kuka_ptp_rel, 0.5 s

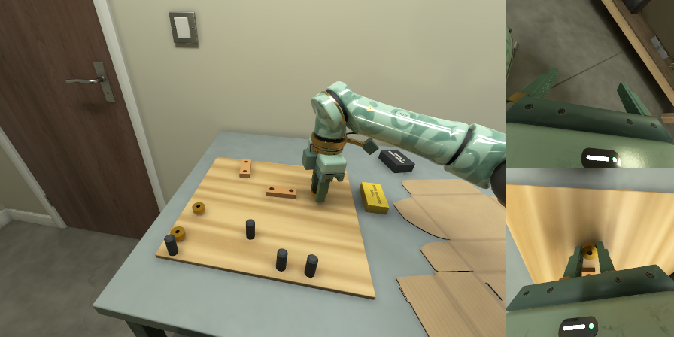R joints 103 45 -81 86 -133 120 101, 594 -277 879, -1 -1 -100, -98 18 0, 26. L joints -1 25 -47 33 78 -77 44, -113 357 383, -86 -8 -51, -27 91 31, 110. Torso joints 187. Base. Head -14 34. Camera 223 -22 1237, 80 -20 -56, -25 -97 0

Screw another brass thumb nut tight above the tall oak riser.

R: PTP_REL {A1 16.78, A2 -2.26, A3 -4.72, A4 -6.07, A5 2.07, A6 13.49, A7 -12.05}
R: GRIP(0.0)
L: PTP_REL {A1 -0.03, A2 0.03, A3 -0.01, A4 0.10, A5 0.00, A6 -0.05, A7 0.10}
